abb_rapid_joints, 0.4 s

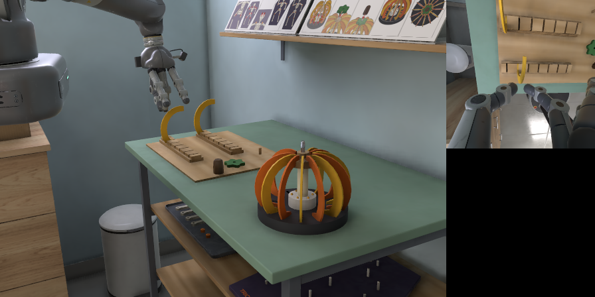R joints -90 79 -64 58 33 90 91, 398 615 141, 6 -11 -99, 20 -97 12, 11, tips 0 -18 176, 30 125 156, 0 16 178, -30 125 157. Torso joints 864. Base. Camera 232 -800 414, 23 93 -29, 97 -25 -3
MoveAbsJ [-89.6,79.3,-64.1,58.0,32.5,90.2,90.6], vmax, fine, tool0;
g_MoveTo 11.4;
Set_thumb [0.0,-18.2,175.7];
Set_index [30.3,125.2,156.3];
Set_middle [0.0,16.5,178.2];
Set_ring [-30.3,125.0,156.6];
Set_torso [864.4];
Set_base [0.0,0.0,0.0];

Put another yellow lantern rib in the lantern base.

MoveAbsJ [-89.5,79.5,-63.8,58.3,33.1,89.4,90.6], vmax, fine, tool0;
g_MoveTo 11.6;
Set_thumb [0.0,-17.6,175.7];
Set_index [30.3,126.1,156.2];
Set_middle [0.0,16.6,178.2];
Set_ring [-30.3,124.9,156.7];
Set_base [0.0,0.1,0.0];
